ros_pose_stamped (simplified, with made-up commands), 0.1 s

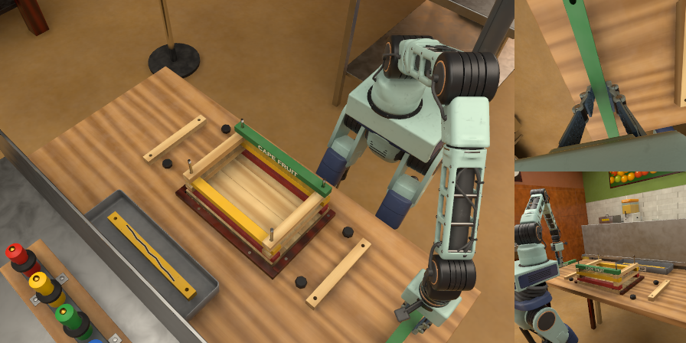R 447 365 63, 0 0 -100, -3 -100 0, 27. Base. Camera 940 347 1154, -42 -40 -81, -68 73 -1
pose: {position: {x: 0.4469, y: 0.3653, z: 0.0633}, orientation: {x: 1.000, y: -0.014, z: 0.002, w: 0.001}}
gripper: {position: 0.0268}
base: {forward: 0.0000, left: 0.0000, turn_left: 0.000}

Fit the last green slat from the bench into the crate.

pose: {position: {x: 0.4522, y: 0.3333, z: 0.1123}, orientation: {x: 0.998, y: -0.062, z: 0.002, w: 0.001}}
gripper: {position: 0.0000}
base: {forward: -0.0001, left: 0.0000, turn_left: 0.000}
